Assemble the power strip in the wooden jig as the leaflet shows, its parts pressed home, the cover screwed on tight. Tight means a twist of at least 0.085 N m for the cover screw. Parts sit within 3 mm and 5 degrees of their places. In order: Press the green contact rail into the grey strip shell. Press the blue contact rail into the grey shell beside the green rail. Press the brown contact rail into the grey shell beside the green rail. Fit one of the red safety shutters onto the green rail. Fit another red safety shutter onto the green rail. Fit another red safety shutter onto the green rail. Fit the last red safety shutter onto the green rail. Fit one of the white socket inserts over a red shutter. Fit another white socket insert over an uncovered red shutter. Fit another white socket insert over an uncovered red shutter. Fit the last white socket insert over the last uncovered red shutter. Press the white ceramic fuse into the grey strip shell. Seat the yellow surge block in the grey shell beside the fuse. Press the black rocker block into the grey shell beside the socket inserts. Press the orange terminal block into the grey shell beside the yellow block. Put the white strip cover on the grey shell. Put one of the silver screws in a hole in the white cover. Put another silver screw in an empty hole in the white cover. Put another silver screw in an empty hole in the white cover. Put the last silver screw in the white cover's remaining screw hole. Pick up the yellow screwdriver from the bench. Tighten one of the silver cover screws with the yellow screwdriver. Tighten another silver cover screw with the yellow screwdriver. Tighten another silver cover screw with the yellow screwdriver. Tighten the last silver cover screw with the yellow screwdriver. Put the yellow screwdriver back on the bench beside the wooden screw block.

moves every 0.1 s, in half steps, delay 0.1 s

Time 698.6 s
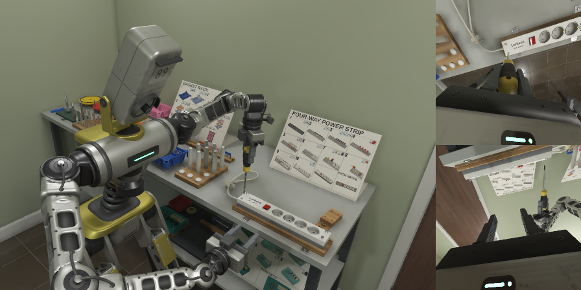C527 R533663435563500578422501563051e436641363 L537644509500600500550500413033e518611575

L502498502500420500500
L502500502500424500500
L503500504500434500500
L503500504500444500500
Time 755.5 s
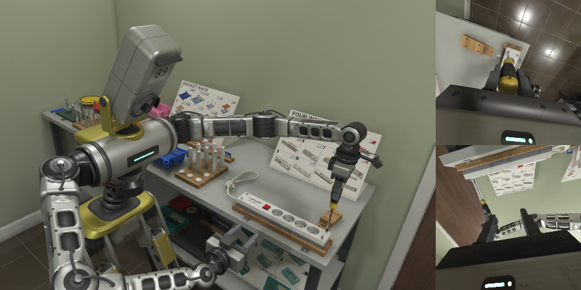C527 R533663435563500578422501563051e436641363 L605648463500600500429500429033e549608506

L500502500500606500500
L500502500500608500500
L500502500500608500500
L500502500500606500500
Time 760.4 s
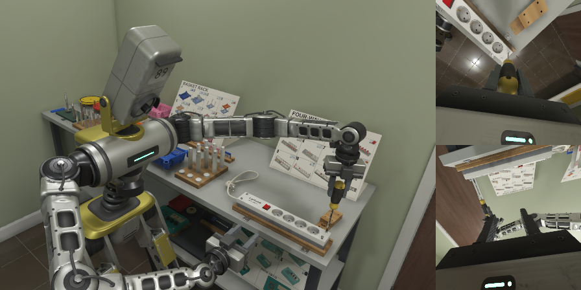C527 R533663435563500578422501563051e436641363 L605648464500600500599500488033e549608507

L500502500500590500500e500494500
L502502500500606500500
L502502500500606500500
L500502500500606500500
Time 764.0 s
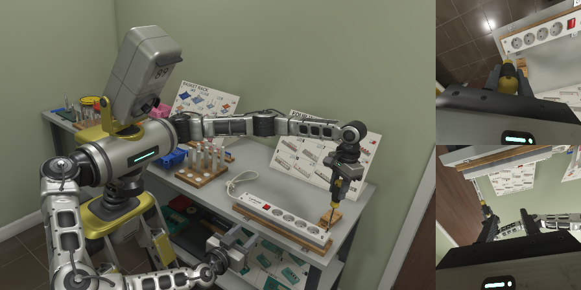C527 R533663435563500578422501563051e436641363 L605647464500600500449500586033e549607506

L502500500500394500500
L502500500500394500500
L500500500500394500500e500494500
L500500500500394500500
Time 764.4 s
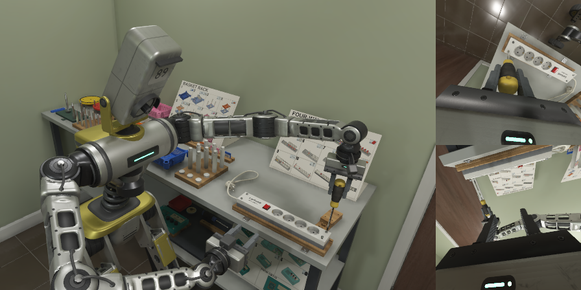C527 R533663435563500578422501563051e436641363 L605647463500600500403500524033e549607506

L500498500500394500500
L500500500500396500500
L500500500500396500500
L500500502500394500500
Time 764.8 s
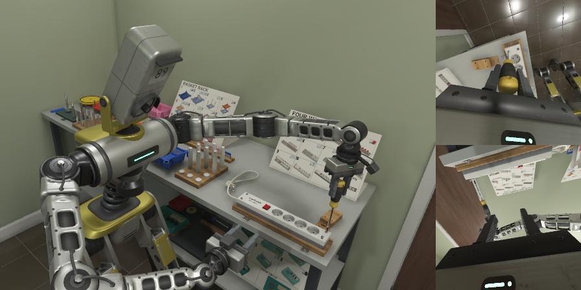C527 R533663435563500578422501563051e436641363 L605647463500600500415500448033e549607506

L502498502500394500500e498496500
L500498502500394500500
L500498500500394500500
L500502500500394500500
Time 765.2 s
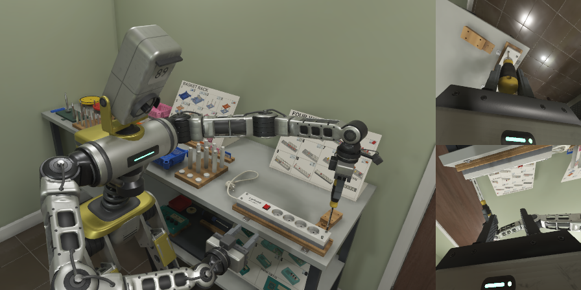C527 R533663435563500578422501563051e436641363 L605647464500600500478500402033e549607506

L500500500500394500500e500498500
L498498502500394500500
L498498502500394500500
L498500500500394500500
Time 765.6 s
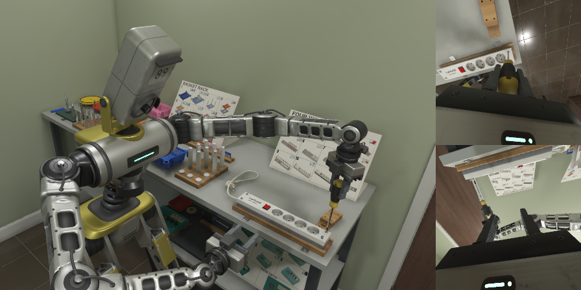C527 R533663435563500578422501563051e436641363 L605647464500600500555500416033e549607506

L500500500500394500500e500496502
L500500500500396500500
L500500500500402500500
L498508500500438500500
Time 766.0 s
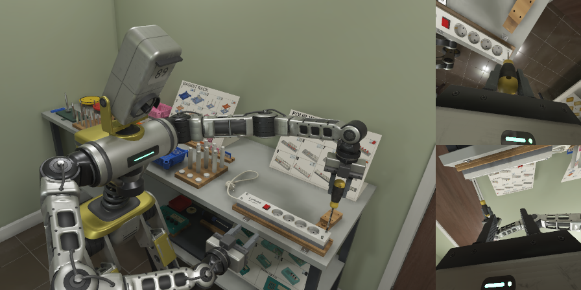C527 R533663435563500578422501563051e436641363 L605647464500600500598500478033e549607506

L500512500
hold
L500502500500500500500
hold
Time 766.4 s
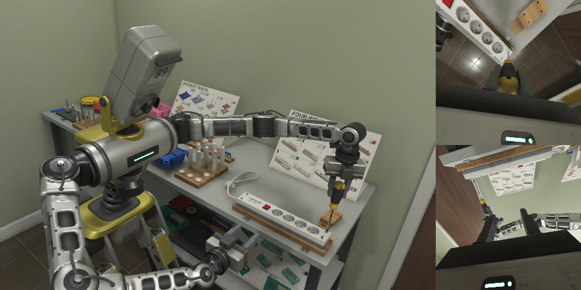C527 R533663435563500578422501563051e436641363 L605648464500600500599500488033e549608507

hold
L500502500500544500500
L500502500500590500500
L502502500500606500500
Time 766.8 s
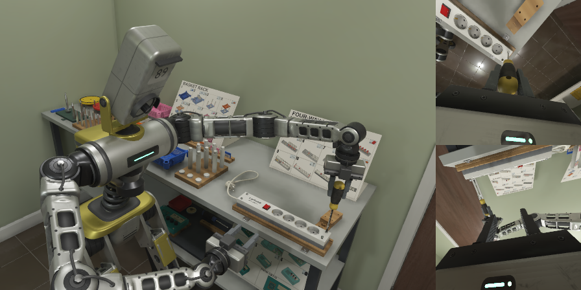C527 R533663435563500578422501563051e436641363 L605648464500600500590500457033e549608507

L502502500500606500500e500494498
L500502500500606500500
L500502500500606500500
L500502500502608500500
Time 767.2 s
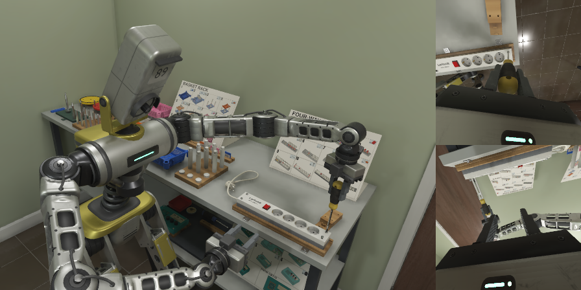C527 R533663435563500578422501563051e436641363 L605648464500600499532499405033e549608507

L500502500502608500500
L500502500502606500500
L502502500500606500500e499496496
L500502500502608500500
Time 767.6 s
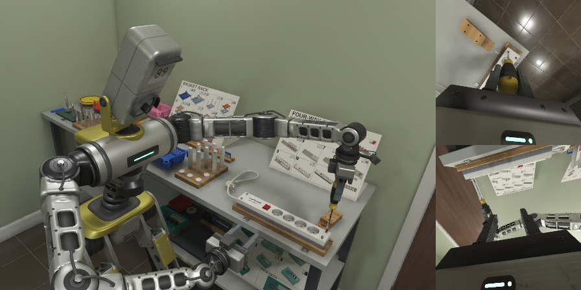C527 R533663435563500578422501563051e436641363 L605648464500600499453499412033e549608507

L500502500502608500500
L500502500502606500500
L500502500500606500500
L500502500500606500500e500496500
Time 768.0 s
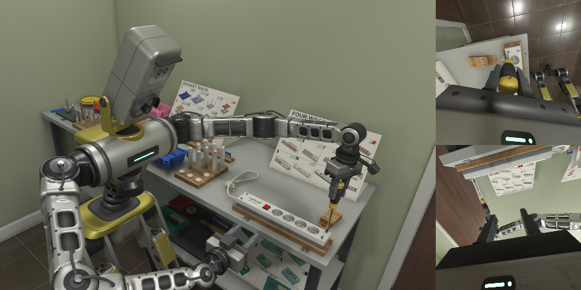C527 R533663435563500578422501563051e436641363 L605648463500600500404500472033e549608507

L500502500500606500500
L500502500500608500500
L500502500500608500500
L500502500500606500500
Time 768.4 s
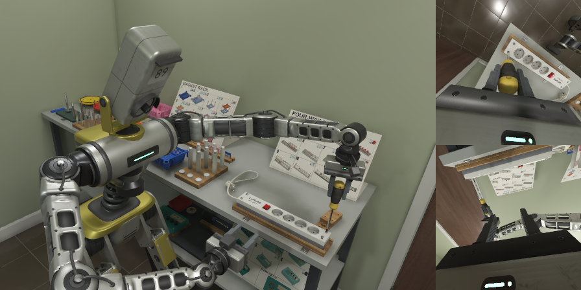C527 R533663435563500578422501563051e436641363 L605648463499600500414500550033e549608506

L500502502500606500500e498496502
L500502502500608498500
L500502502500608498500
L500502500502606500500
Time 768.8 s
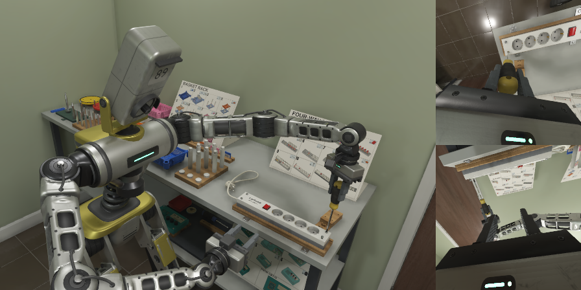C527 R533663435563500578422501563051e436641363 L604648464500600500477500597033e549608507

L500502500502598500500
L500502500500562500500
L500502502500522500500
L500502500500504500500
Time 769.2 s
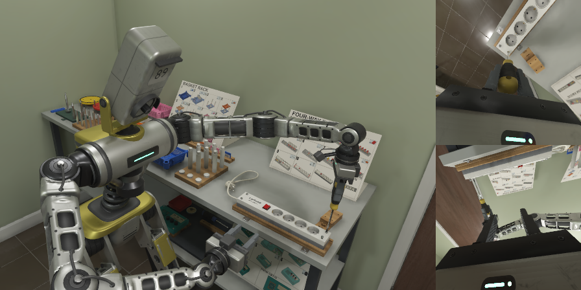C527 R533663435563500578422501563051e436641363 L604648464500600500524500597033e549608507

hold
hold
L500496500500494500500
L500490500500482500500
L500490500500446500500e500488498
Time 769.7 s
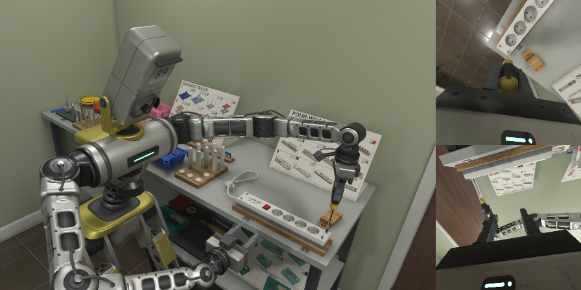C527 R533663435563500578422501563051e436641363 L604648464500600500521500598033e549608507

L500494498500412500500
L502498498500398500500
L502500500502394500500
L500500500502394500500
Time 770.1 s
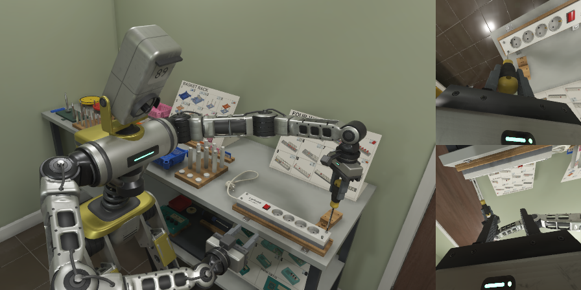C527 R533663435563500578422501563051e436641363 L605647464500600500458500591033e549607506

L500500500500394500500
L500500500500394500500e500494498
L500498500500394500500
L500498500500394500500
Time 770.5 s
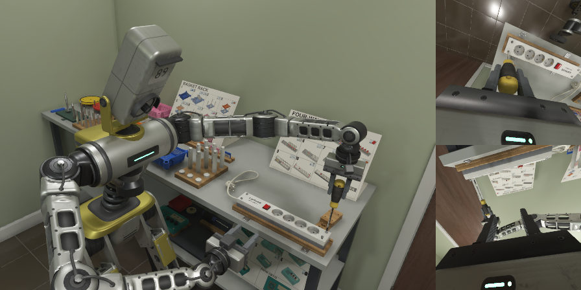C527 R533663435562500578422501562051e436641363 L605647463500600500406500533033e549606506

L500500502500394500500
L502500502500392500500
L502500500500392500500
L500500500500394500500e500496500
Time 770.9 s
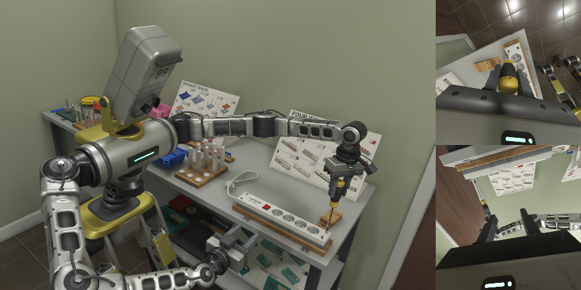C527 R533663435563500578422501563051e436641363 L605647464500600500411500454033e549607506

L500500500500394500500
L500498502500394500500
L500500502500402500500
L500506500500438500500
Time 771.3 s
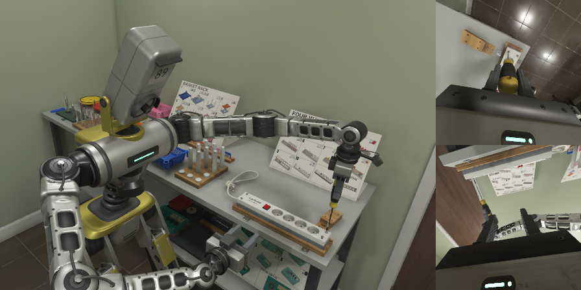C527 R533663435563500578422501563051e436641363 L605647464500600500470500405033e549607506

L498512500500478500500
L500508500
L500504502
hold
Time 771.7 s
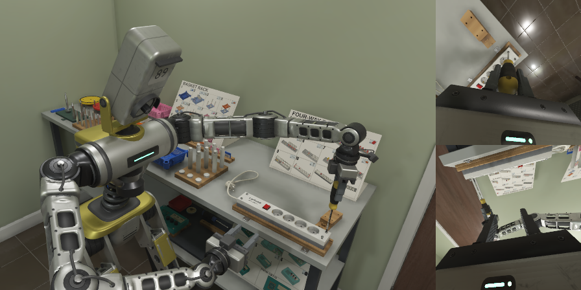C527 R533663435563500578422501563051e436641363 L605648464500600499488499401033e549608507

hold
L500502500500540500500
L500502500500582500500e500494500
L500502500502600500500
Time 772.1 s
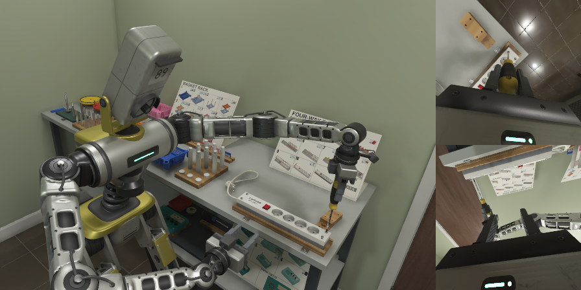C527 R533663435563500578422501563051e436641363 L605648464500600499468499405033e549608507

L500502500502596500500
L500502500500576500500
L500502500500556500500
L500502500502546500500
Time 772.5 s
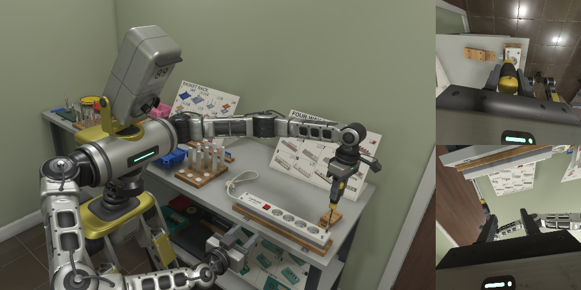C527 R533663435563500578422501563051e436641363 L605648464500600499418500443033e549608507

L500502500502544500500
L500502500500544500500
L500502502500544500500
L500502500500544500500
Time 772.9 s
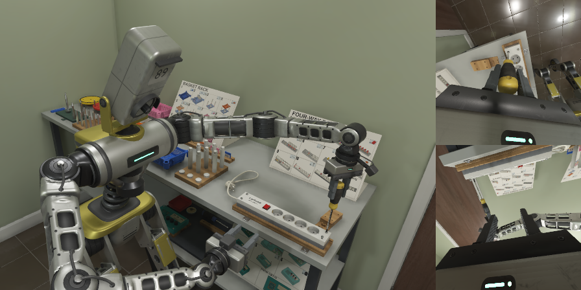C527 R533663435563500578422501563051e436641363 L605648464500600500404500474033e549608507

L500502500502544500500
L500502500502544500500e500494498
L500502500500544500500
L500502502500542500500
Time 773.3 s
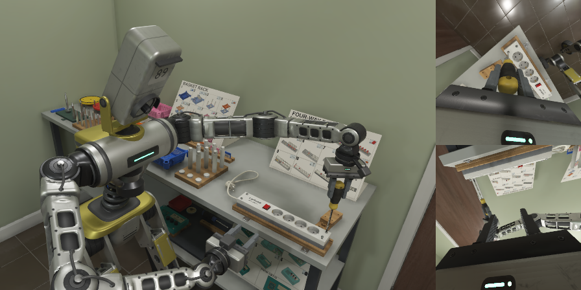C527 R533663435563500578422501563051e436641363 L605648463500600500400500507033e549607507

L500502500500544500500
L500502500502544500500
L500502500502544500500
L500502500500544500500
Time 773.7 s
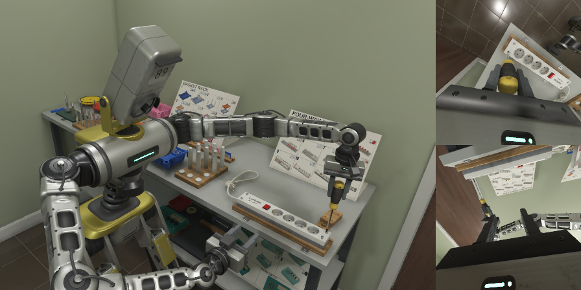C527 R533663435563500578422501563051e436641363 L605649463500600500408500539033e549608507

L500502502500544500500
L500502500500544500500
L500502500502544500500
L500502500502544500500
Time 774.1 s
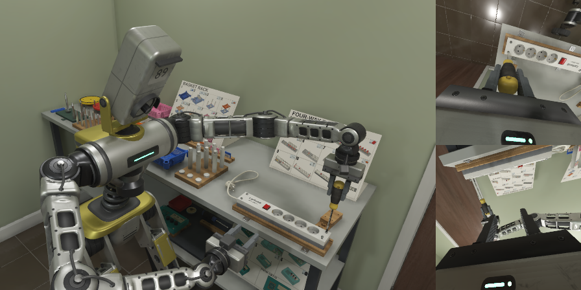C527 R533663435563500578422501563051e436641363 L605649464500600500426500567033e549608507

L500502502500542500500
L500502502500542500500e499494504
L500502502500544500500
L500502500502544500500
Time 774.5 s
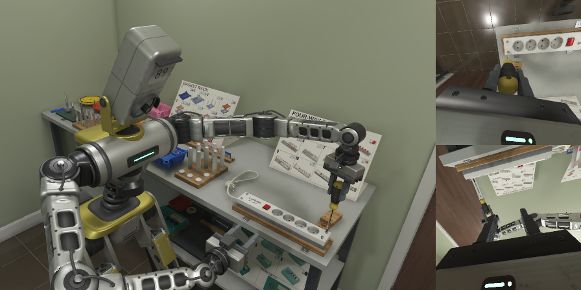C527 R533663435563500578422501563051e436641363 L604649464500600499452500588033e549607508

L500502500502544500500
L500502500502546500500
L500502502500546500500
L500502502500546500500
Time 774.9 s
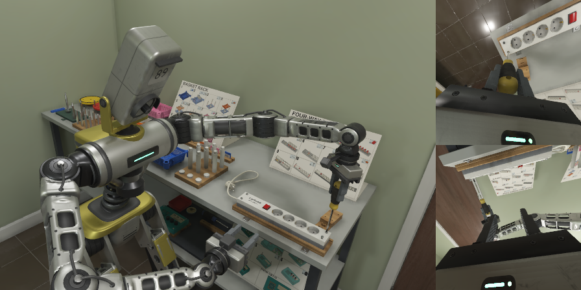C527 R533663435563500578422501563051e436641363 L604649464500600500483500598033e549608507

L500502502500544500500
L500502500502534500500
L500500500500498500500
hold
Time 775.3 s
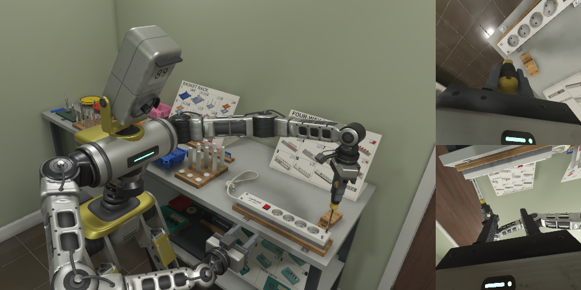C527 R533663435563500578422501563051e436641363 L604649464500600500506500600033e549608508

hold
hold
hold
L500502500500516500500
L500504500500530500500
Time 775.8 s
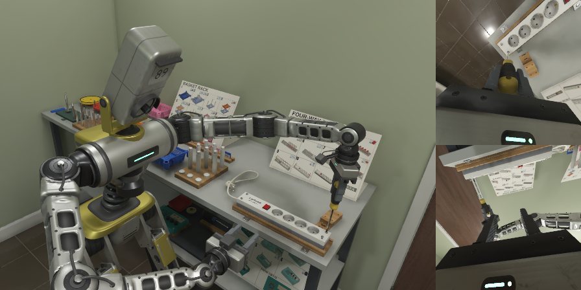C527 R533663435563500578422501563051e436641363 L604649464500600499503501600033e549608508

L500504500500522500500
hold
hold
L500502500500494500500
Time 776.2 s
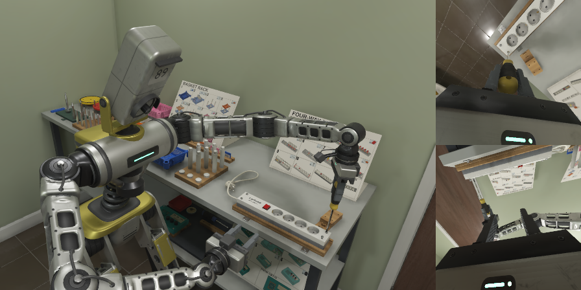C527 R533663435563500578422501563051e436641363 L604649464500600499514501599033e549608508

L500500500500486500500
L500494500500488500500
L500486500
L500480500500494500500
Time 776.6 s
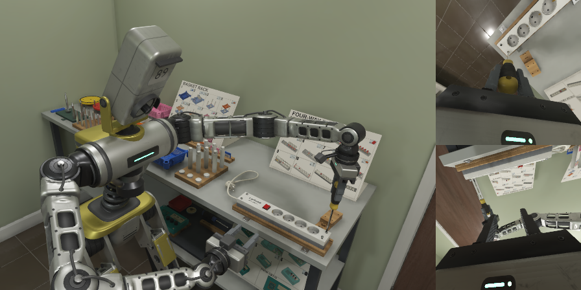C527 R533663435563500578422501563051e436641363 L604648464500600499507501600033e549608508

L500478498500486500500
L500486498500466500500
L500494498500448500500
L500498498500432500500
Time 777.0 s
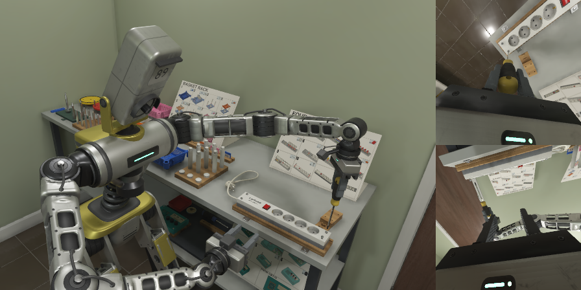C527 R533663435563500578422501563051e436641363 L604644464500600499488501599033e549606506

L500498498500422500500
L498498498500418500500e500494502
L498498498500418500500
L500498498500418500500
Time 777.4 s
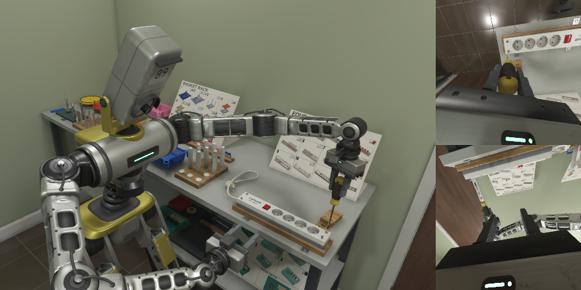C527 R533663435563500578422501563051e436641363 L604644463500600500436501576033e548606507

L500498498500416502500
L498498498500416502500
L498498498500416500500
L499500496500416500500e498496500
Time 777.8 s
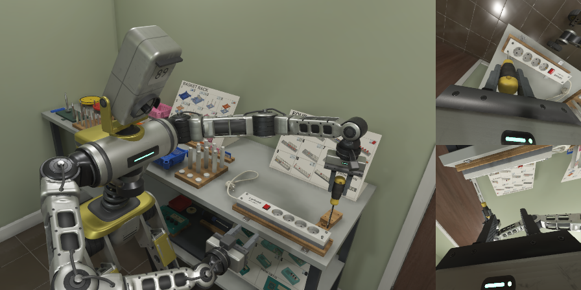C527 R533663435563500578422501563051e436641363 L604644463500600500403500524033e548606506

L499500496500416500500
L500498498500416500500
L498498498500416500500
L498500498500416500500
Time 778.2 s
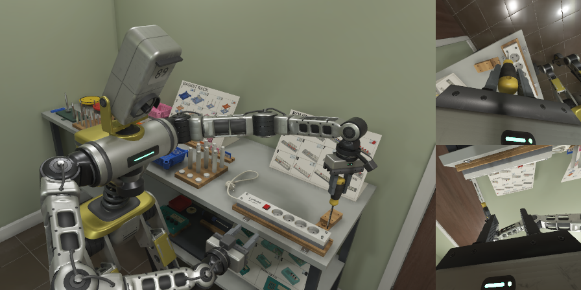C527 R533663435563500578422501563051e436641363 L604644462500600500408500461033e548606506

L498500498500418500500
L500500498500418502500
L499500496500416502500e497494494
L497500496500416500500
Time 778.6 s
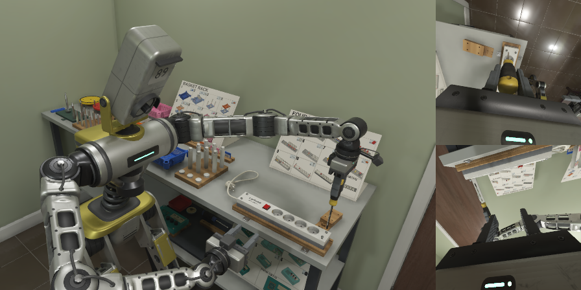C527 R533663435563500578422501563051e436641363 L603644462500600500448500415033e548606504

L498498498500416498500
L498500498500416500500
L499498496500416500500
L499498496500416500500
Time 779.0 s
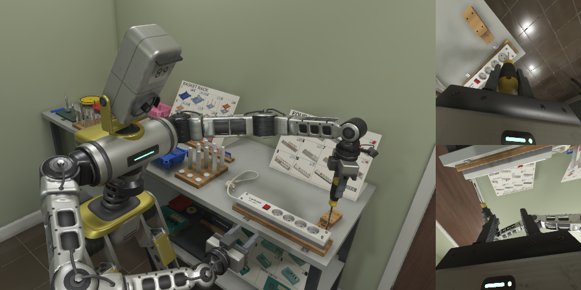C527 R533663435563500578422501563051e436641363 L603644461500600500509500400033e548606505

L498500498500416500500
L498500498500418500500e498496500
L500500498500418500500
L499498496498416500500
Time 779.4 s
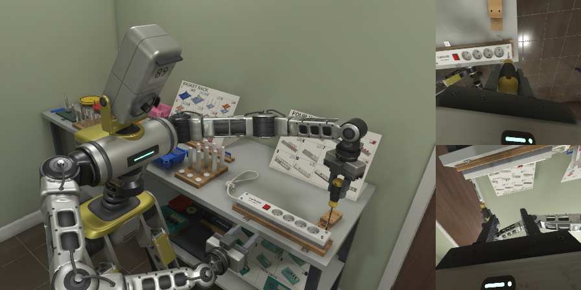C527 R533663435562500578422501562051e436641363 L603644461500600501566500425033e548606504

L497498496500416500500
L498500498500416500500
L497500496500418500500
L500500498500428500500e500496500
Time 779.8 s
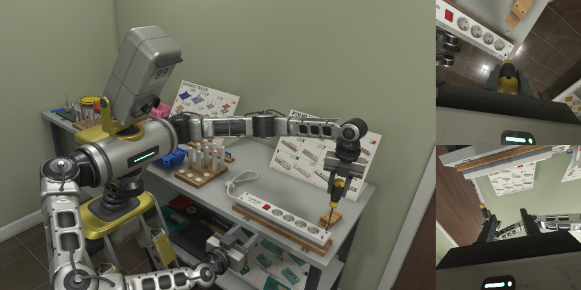C527 R533663435563500578422501563051e436641363 L602644460500600500598500478033e548607504

L499500496500440500500
L499498496500456500500
L497500496500470500500
L498500498500484500500
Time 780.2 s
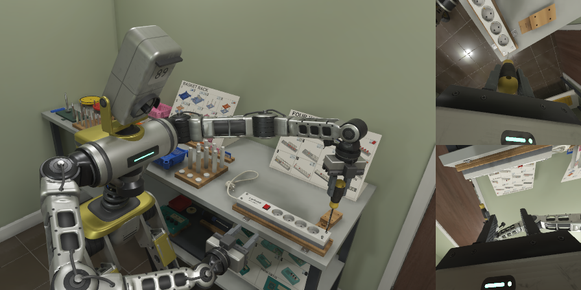C527 R533663435563500578422501563051e436641363 L602643459500600500598500519033e548606504

hold
hold
hold
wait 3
L493502493500494500500
